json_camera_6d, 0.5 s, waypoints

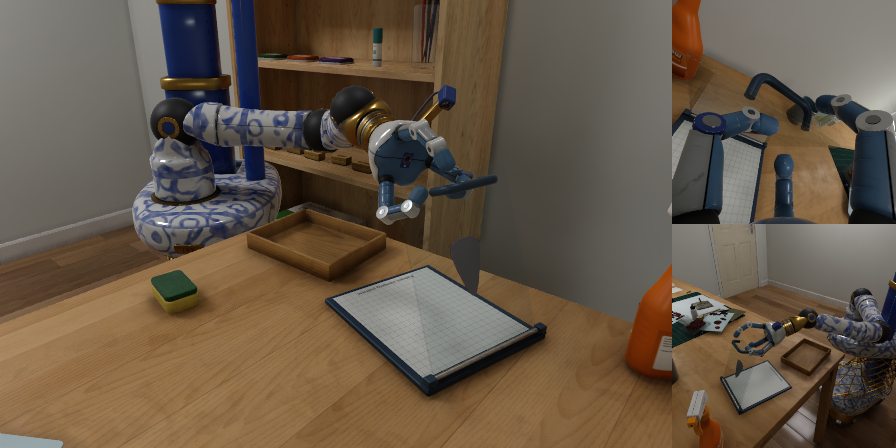R 122 -32 528, 38 55 -75, -89 -1 -46, 37, tips 0 -15 130, 39 23 147, -16 10 108. Camera 362, -1 -92 -39
{"arm": {"position": [0.122, -0.032, 0.528], "rotation": [0.259, -0.838, -0.481, -0.890, -0.013, -0.456], "gripper": 0.037, "thumb": [0.000, -0.015, 0.130], "index": [0.039, 0.023, 0.147], "middle": [-0.016, 0.010, 0.108]}}

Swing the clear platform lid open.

{"arm": {"position": [0.145, -0.020, 0.562], "rotation": [0.062, -0.687, -0.724, -0.944, 0.195, -0.265], "gripper": 0.037, "thumb": [0.000, -0.016, 0.131], "index": [0.039, 0.023, 0.147], "middle": [-0.016, 0.010, 0.109]}}
